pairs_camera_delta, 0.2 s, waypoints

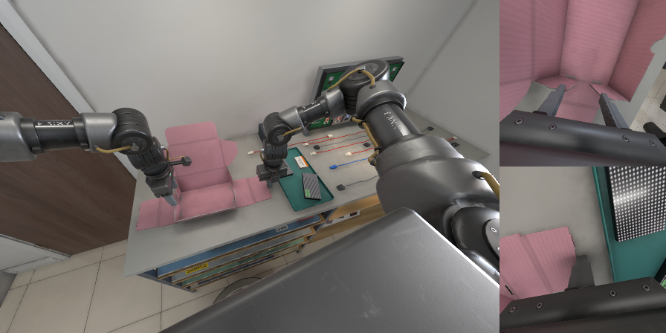R 86 79 716, 1 66 75, 97 -20 16, 0. L -273 98 599, 0 65 76, 26 74 -62, 64. Base. Camera 605, 0 -66 -75

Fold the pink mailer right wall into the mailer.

R: position x=-5 y=-3 z=+0 rotation rx=-0.2 ry=-0.3 rz=+0.2 | L: position x=-2 y=+10 z=+11 rotation rx=-0.8 ry=+0.2 rz=+0.0 grip=+2 | base forward=+0 left=+0 turn_left=+0.0
